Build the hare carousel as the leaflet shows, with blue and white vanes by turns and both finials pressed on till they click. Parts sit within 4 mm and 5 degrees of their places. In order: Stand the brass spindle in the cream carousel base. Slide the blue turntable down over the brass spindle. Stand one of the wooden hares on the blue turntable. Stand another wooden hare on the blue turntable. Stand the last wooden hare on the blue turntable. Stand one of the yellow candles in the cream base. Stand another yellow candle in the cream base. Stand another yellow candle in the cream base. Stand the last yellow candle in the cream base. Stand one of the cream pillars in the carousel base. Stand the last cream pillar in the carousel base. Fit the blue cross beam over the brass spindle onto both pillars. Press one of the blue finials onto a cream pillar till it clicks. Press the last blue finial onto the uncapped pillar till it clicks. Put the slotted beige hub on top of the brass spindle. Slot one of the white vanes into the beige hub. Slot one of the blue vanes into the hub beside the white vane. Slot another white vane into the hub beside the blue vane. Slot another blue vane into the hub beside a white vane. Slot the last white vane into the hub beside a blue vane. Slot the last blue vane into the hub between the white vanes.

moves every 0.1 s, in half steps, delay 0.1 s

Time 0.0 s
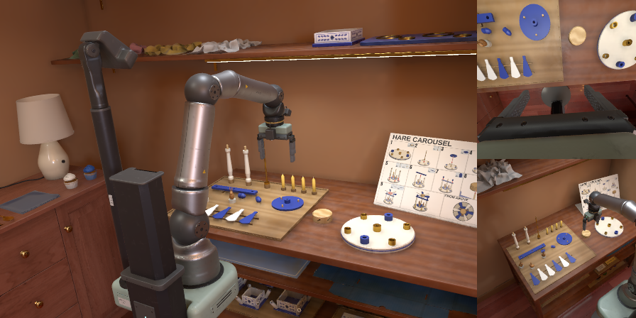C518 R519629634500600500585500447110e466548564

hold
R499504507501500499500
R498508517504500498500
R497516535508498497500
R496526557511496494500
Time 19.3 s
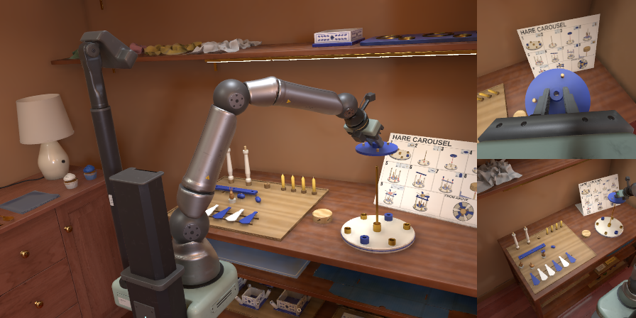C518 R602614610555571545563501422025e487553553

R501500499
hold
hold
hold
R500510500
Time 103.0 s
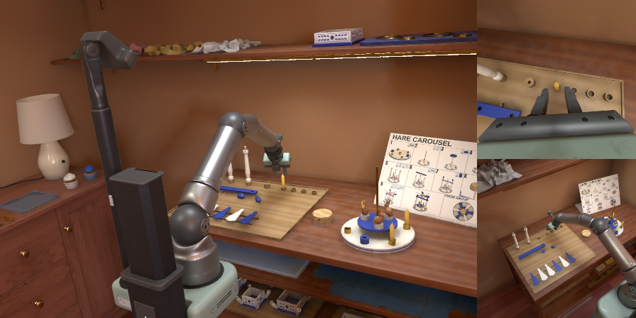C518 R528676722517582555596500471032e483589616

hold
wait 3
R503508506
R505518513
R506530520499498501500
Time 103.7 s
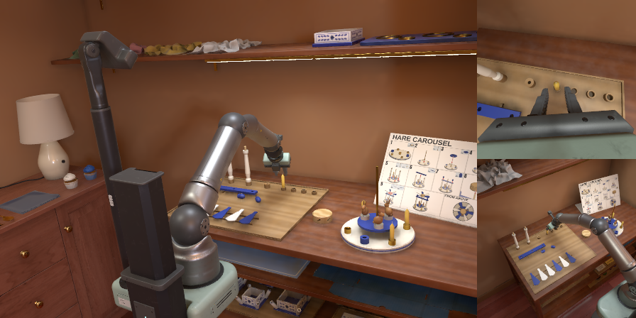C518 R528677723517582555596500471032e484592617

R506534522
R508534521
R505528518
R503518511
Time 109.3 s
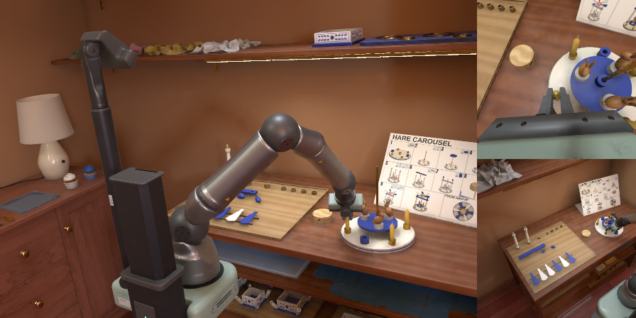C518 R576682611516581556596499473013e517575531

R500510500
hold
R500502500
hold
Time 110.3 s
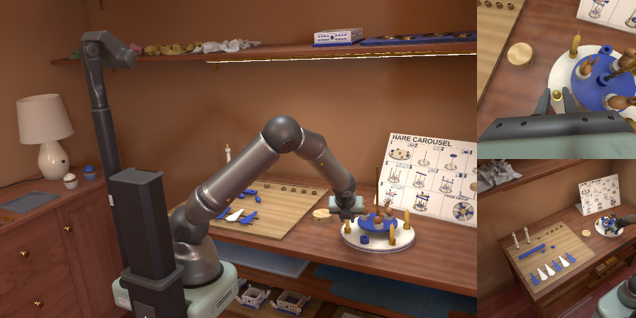C518 R576683611516582556596499473024e517576531

R494500483
R489500468
R483500451
R477496451501500501522
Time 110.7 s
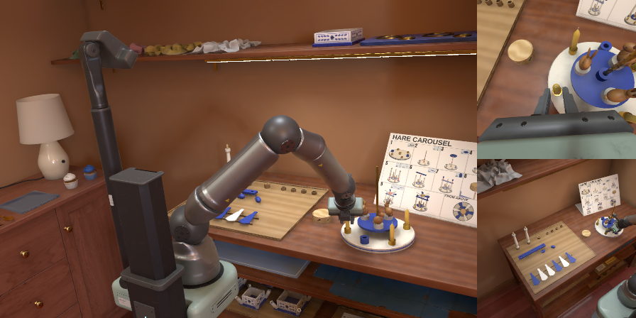C518 R574683606516581556596499473024e515575525

R475490468
R470488491500500500500
R465486508
R457480523499502501500
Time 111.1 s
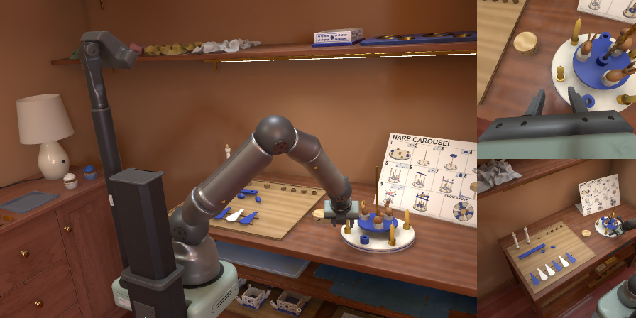C518 R568681601516581556596500473046e510571521

R443476543496502502500
R436478563493502502500
R437484576490502505500
R440488584486500506500
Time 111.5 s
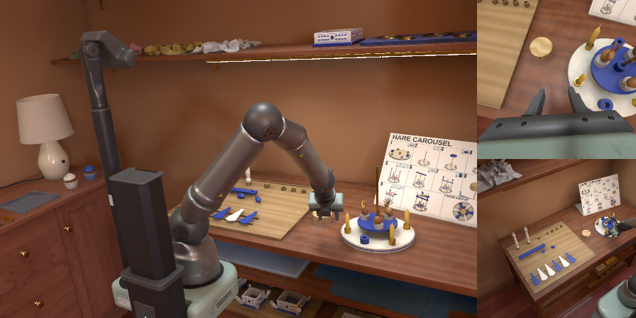C518 R555676611516584553596500471046e503562535

R446492587483500506500
R449494587482502508500
R452496586482502508500
R452496589482500505500
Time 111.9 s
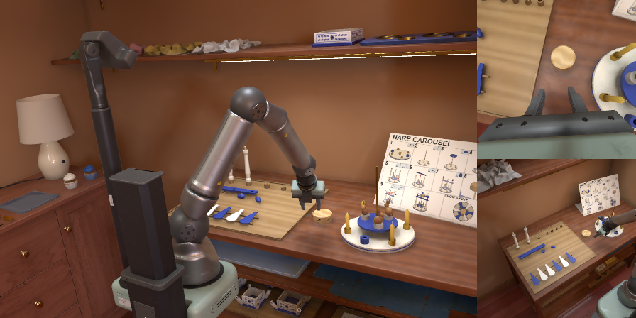C518 R543675630511590542595502470046e494558559

R452496592482500505500
R451496594485502505500
R451496594487502505500
R449496595492502503500
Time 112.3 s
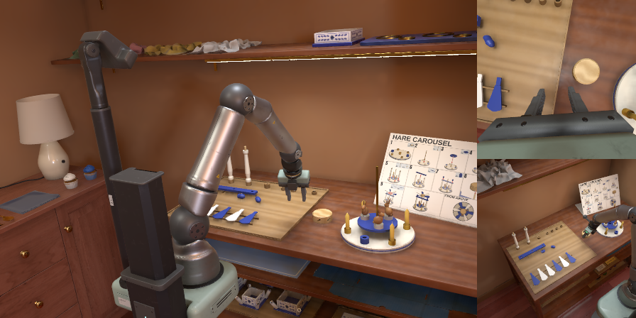C518 R533674650508595530595502469046e487560578

R451496596
R452496598501500499500
R454494599506502497500
R452494598510502495500
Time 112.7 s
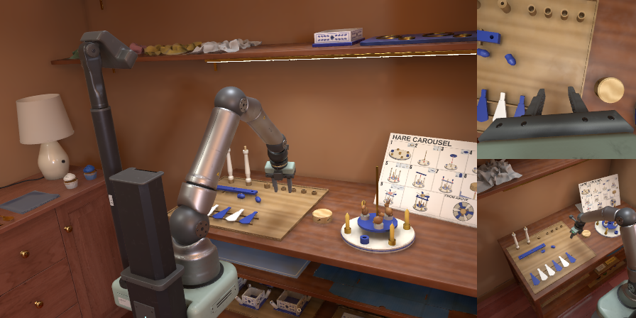C518 R522673672508596528595501468046e483565591

R454494599515502492500
R455492600518502492500
R454492602521502492500
R455492600525502491500
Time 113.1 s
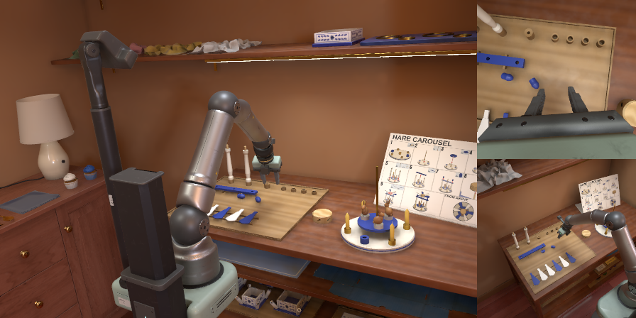C518 R512671694513591538594500467046e476570601

R454492602525502491500
R454490602525502491500
R454490602524502489500
R455492600522502491500
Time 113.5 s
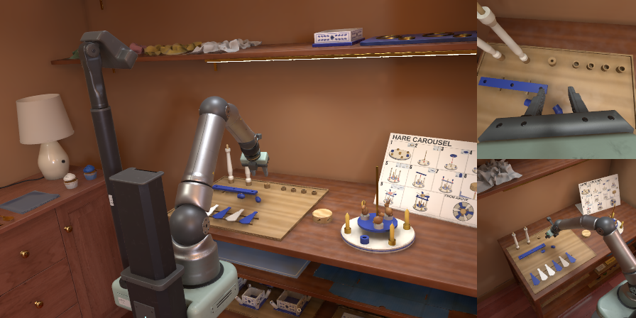C518 R502670716520582554594500465046e466576612

R455492600521502492500
R459492593517502494500
R462494579513502495500
R471496563508502497500
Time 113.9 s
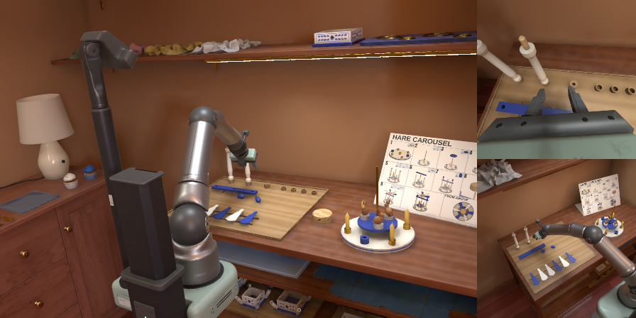C518 R492668737525573564593500464046e456587622

R482496543
R490498526
R495498511
R497500506
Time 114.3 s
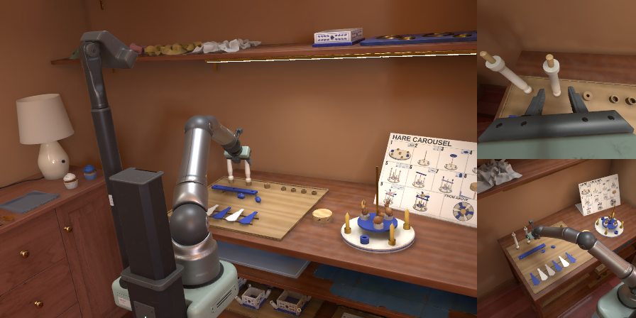C518 R488667746526571565593500463046e453592626

hold
hold
hold
hold
hold
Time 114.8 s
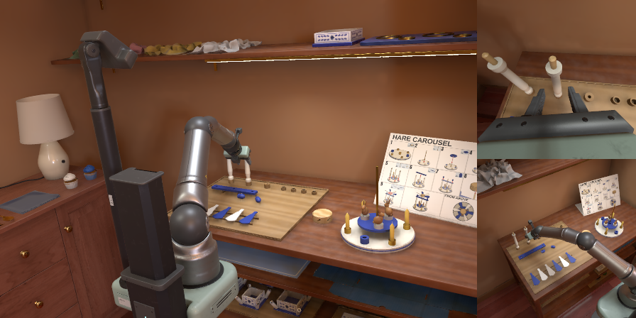C518 R488667746526571566593500463046e453592626

R504506507500502500500
R508516515
R509526522
R511530527501500499500
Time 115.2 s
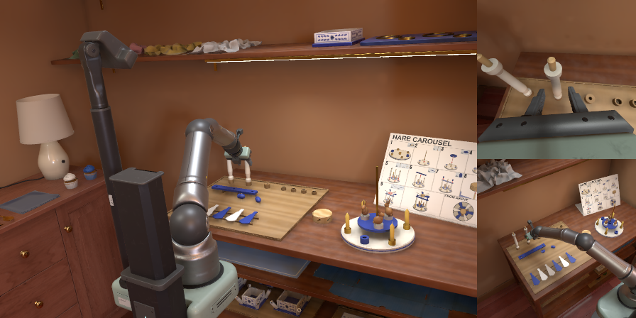C518 R489670749526571565593500463046e454597628

R511528527
R509524522
R506514514
R502508507
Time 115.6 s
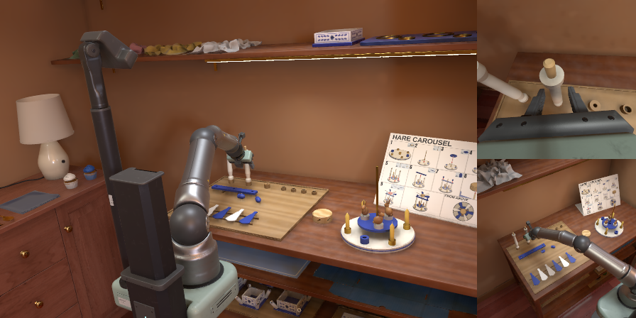C518 R491676754527571566593500463046e456606632

hold
hold
R503500500500500500460
R501500501500500500460
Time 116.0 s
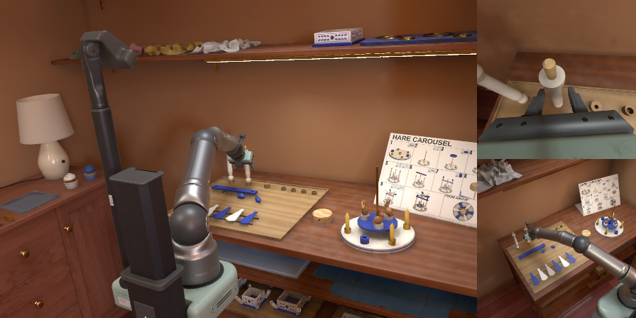C518 R491676754527570566593500463032e456606632

R500502500500500500469
hold
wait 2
R500490500
R500480500
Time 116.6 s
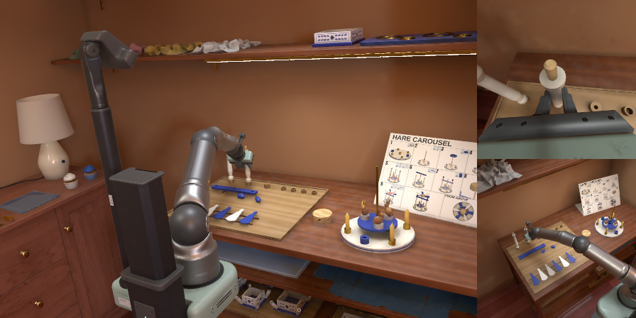C518 R491676754527570566593500463021e456606632

R503468500
R506466497500502500500
R515470492500504500500
R529478486500508500500
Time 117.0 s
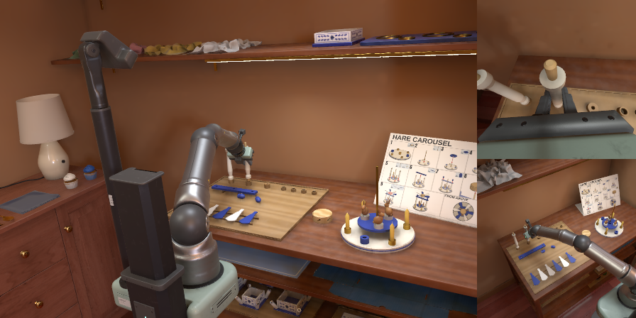C518 R492669754527571565592500462021e457602630

R550480476500512500500
R565476463500516500500
R578478447500518500500
R583482435500520500500
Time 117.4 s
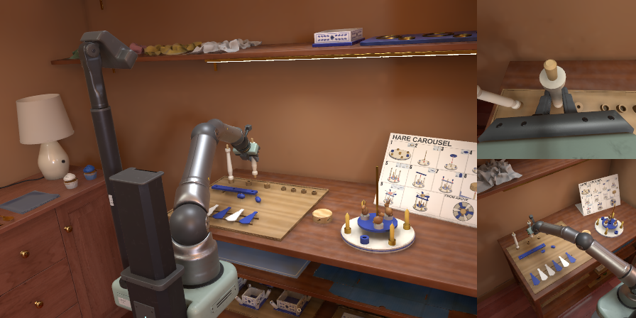C518 R504664747534570562588500453021e459596627

R583488429500522500500
R580492427500522500500
R577496424500522500500
R577498421500522500500
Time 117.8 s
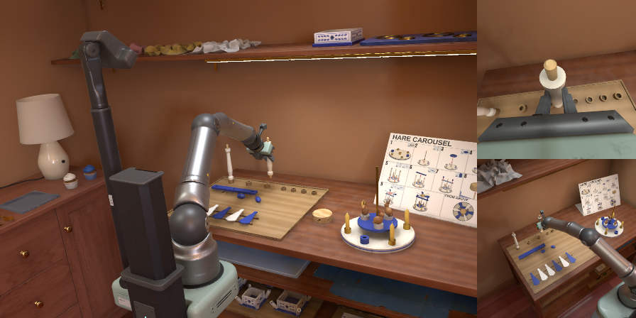C518 R522662731543570557579500439021e460587622

R577502421497520500500
R577502421497520500500
R575502423500520500500
R574500421500522500500
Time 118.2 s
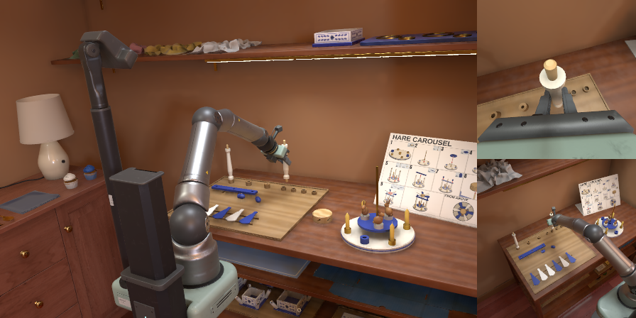C518 R539662714551571549569500428021e463582617

R575500420500522500500
R574500421500520500500
R577500421500520500500
R575502420499522499500
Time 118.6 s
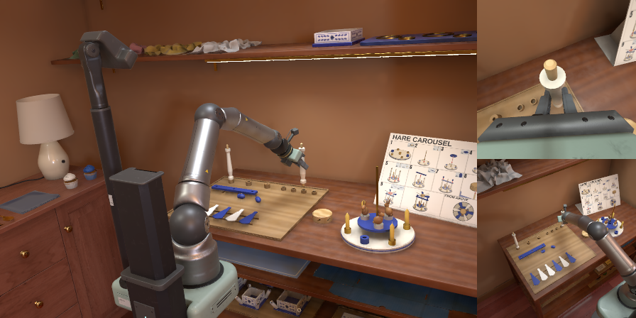C518 R556662696558571540557500418021e467579614

R575502420499522499500
R574502421500520500500
R575500420500520500500
R575500420500520500500
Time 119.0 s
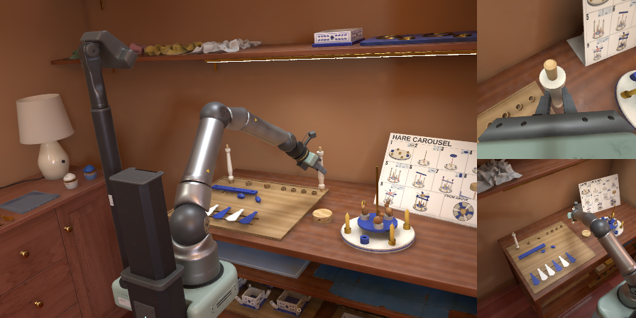C518 R572663679564571530543500410021e472579612

R572502420500520500500
R572502420500522500500
R574500421500522500500
R574500421500520500500
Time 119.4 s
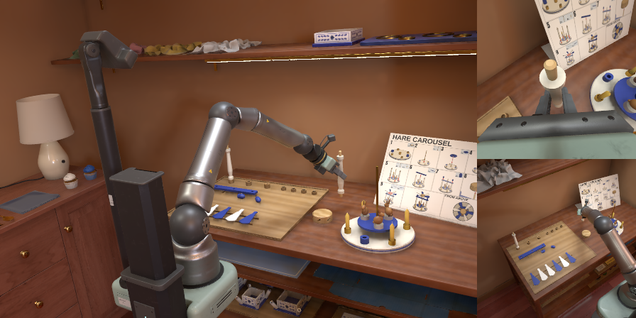C518 R588663661568571520528500404021e480580610

R572500420500520500500
R572500420500520500500
R574502421499520499500
R571500421499520499500
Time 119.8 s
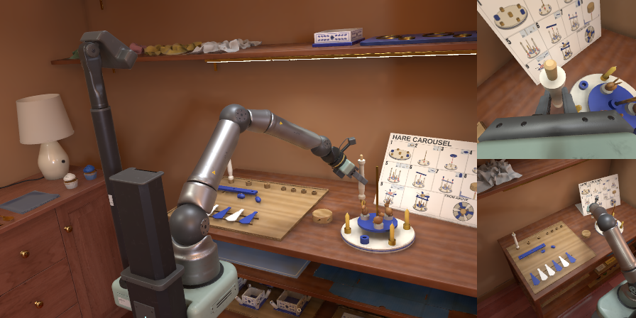C518 R605663643570571509513500401021e489583607

R560498433500518500500
R549500445500514500500
R534500464500510500500
R522500477500506500500
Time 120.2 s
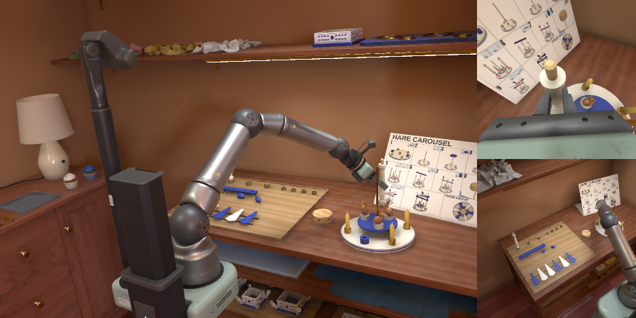C518 R617663630571571500500500400021e497586605

R512500487
R505500494
hold
hold
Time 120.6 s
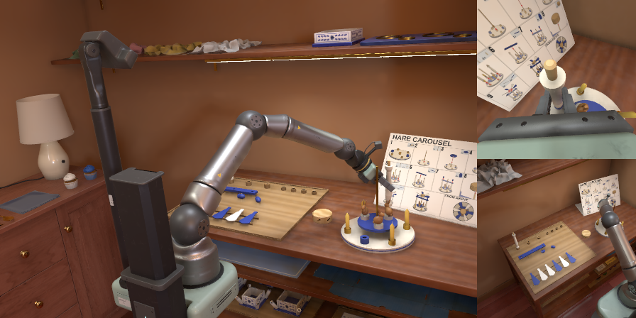C518 R620663627571571499499500400021e498587604

R500500500500502500500
hold
hold
hold
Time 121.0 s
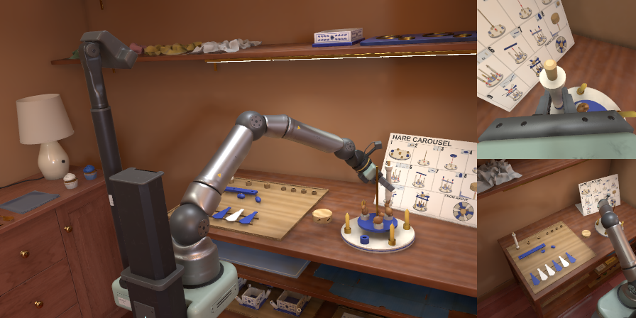C518 R620663627571571498498500400021e498587605

R500508500
R500516500
R500522500499500499500
R500522500
R500518500
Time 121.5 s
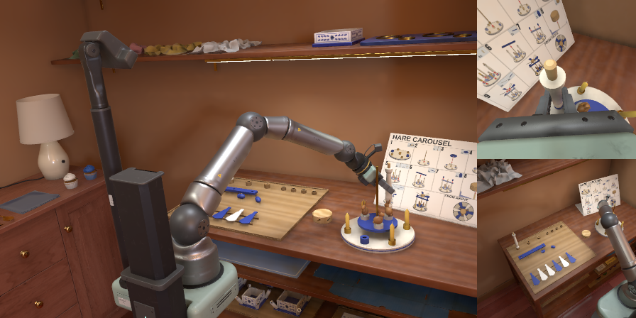C518 R620667627571570498498499400021e498590606

R501514499
R500512500
R500514500
R500514500
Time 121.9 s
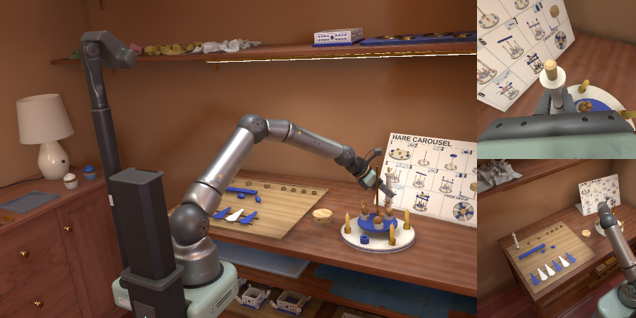C518 R620670627571570498498499400021e499591607

R500514500
R500508500
hold
R500500500
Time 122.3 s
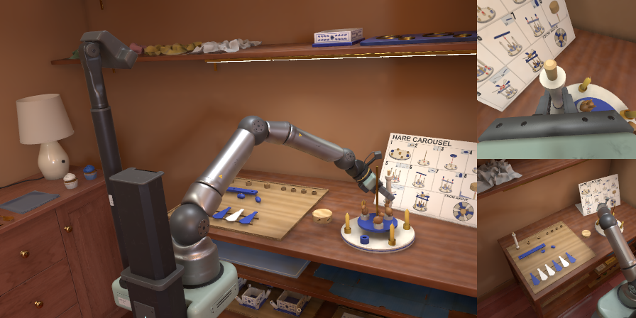C518 R620673627571570498498499400021e499592607

hold
hold
R500500500500500500518
hold
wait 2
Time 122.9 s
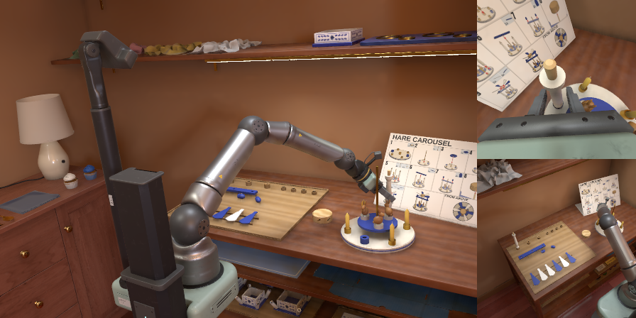C518 R620673627571570498498499400039e499592607

R494500500
R484500499
R466498501
R448498503
R441496502499498501508
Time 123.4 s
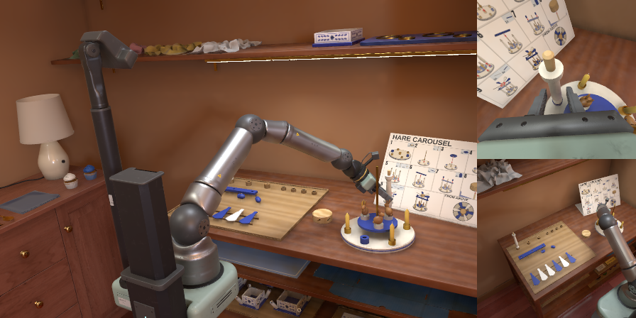C518 R614672627571570498498499400039e493589609

R446490502500496500500
R458488501500494500500
R466486504500494500500
R465482508500492500500
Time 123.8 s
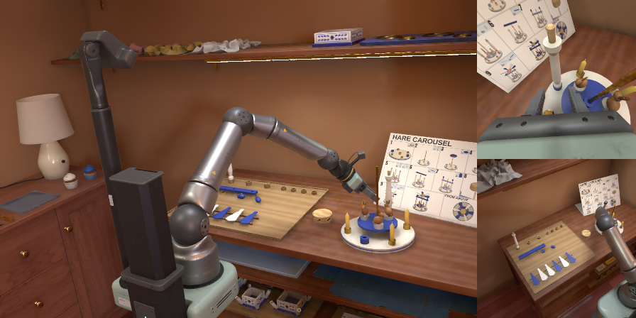C518 R603670628571570501502499400047e486582609

R448476517499488501500
R430474533496484502500
R419476548493482502500
R416486561490482505500
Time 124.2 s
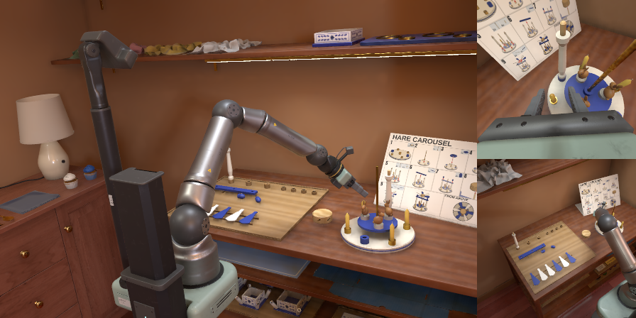C518 R591665633571571507512497401047e475574607

R419494566488482507500
R422500572486484509500
R423504576488484510500e466498507
R425506575488484510500e473500508
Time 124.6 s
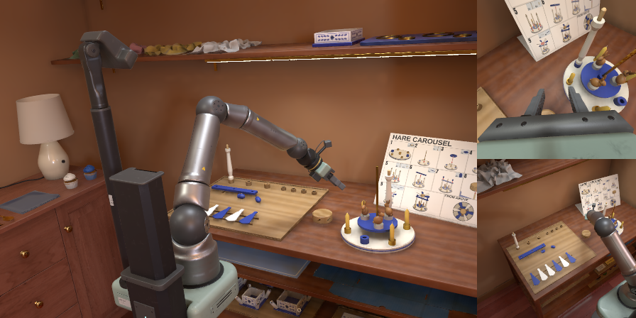C518 R573664648566575509525489404047e464573609

R426506573488486510500e476504511
R422506578488486510500
R426506576489486512500
R426506576492484512500
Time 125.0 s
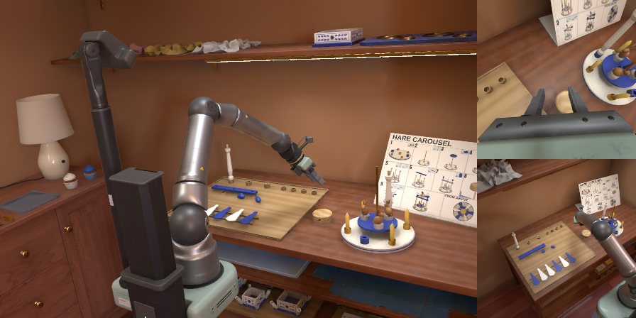C518 R556665665558581509537483409047e459574611

R425506577495482509500
R425506577497482509500
R425506577502482507500
R426504579506480505500
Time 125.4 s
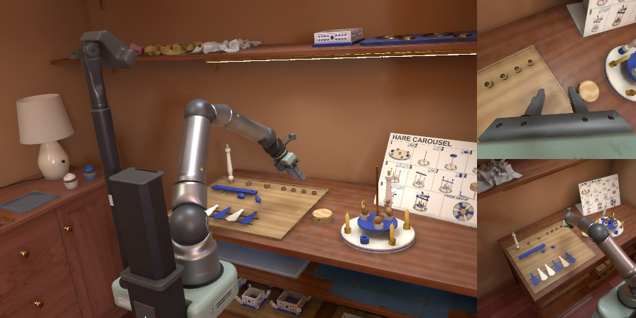C518 R540666682551585513550483415047e456576614

R425504580507478504500
R428504580511476502500
R425504580516476501500
R423502582517474499500
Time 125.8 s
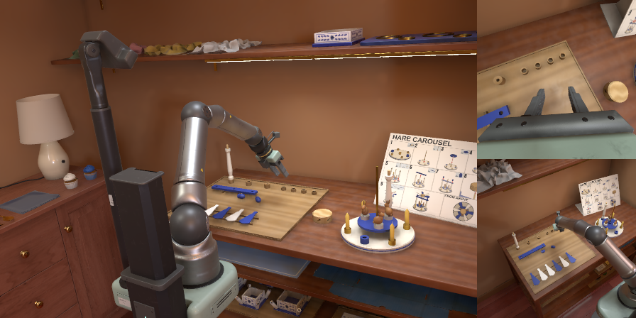C518 R523667700546585527564490424047e452577615

R425502583520474497500
R426500582521474495500
R425500583522472494500
R425500583522470494500
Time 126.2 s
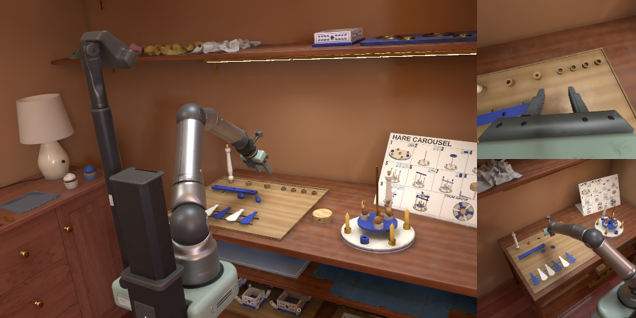C518 R506667718541578548578498437047e448580618

R423500582521470492500
R425498580521472492500
R423500582520472491500
R425500580518474492500
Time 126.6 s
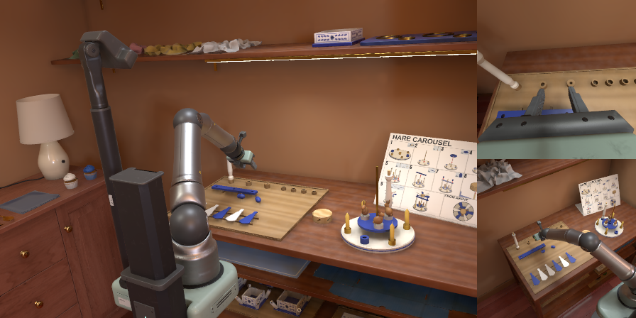C518 R490667736532567567590501455047e444586622

R423502579514474494500
R432502570510476495500
R442502558507482496500
R456500544506486497500
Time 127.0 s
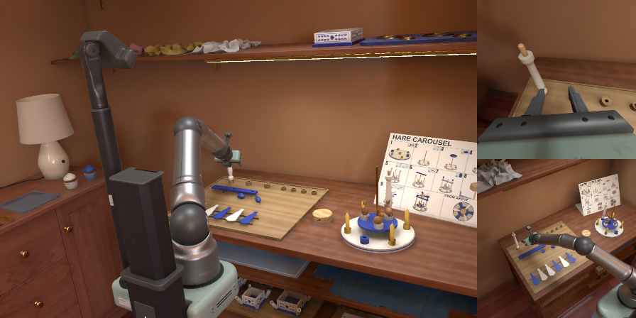C518 R474668752522559578596500473047e444595627

R467500529503490500500
R486500517
R493502507500498500500
R497502503
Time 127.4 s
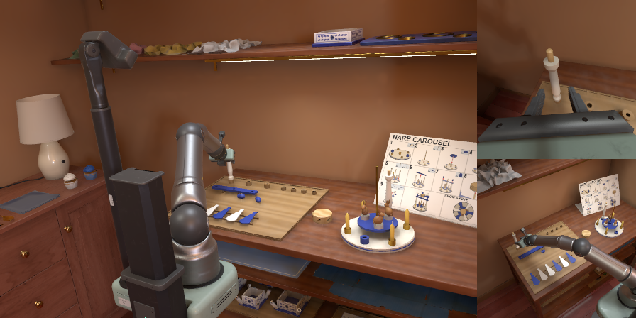C518 R468668758518557580598500478047e445598629

hold
hold
hold
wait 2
R502506507500498500500
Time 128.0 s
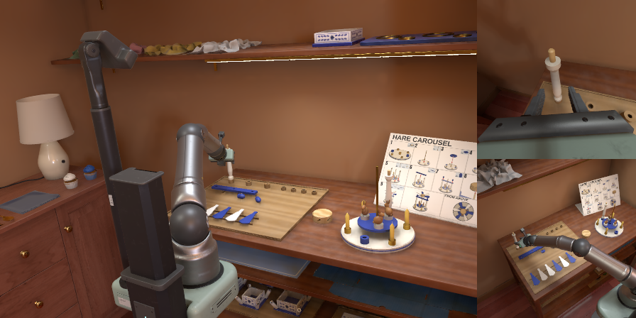C518 R468668758518557580598500478047e445598629

R503514517
R507522528
R505526532
R508524532
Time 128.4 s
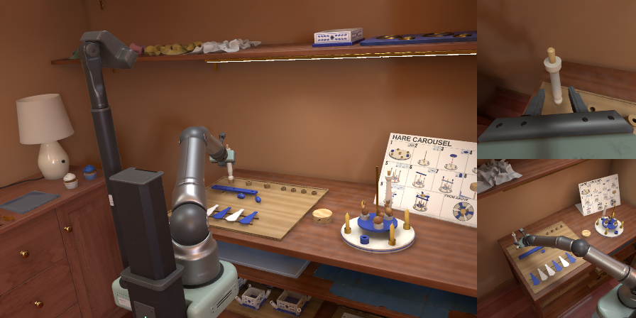C518 R468671763517558580598500479047e448607633

R505520527
R503512517
R500506508
R500500503
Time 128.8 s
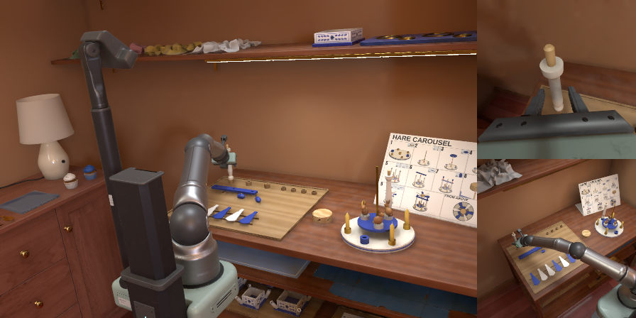C518 R470675768517558580598500479047e450614635

hold
R500500500501498499460
R500500500501498499460
R500500500500500500471
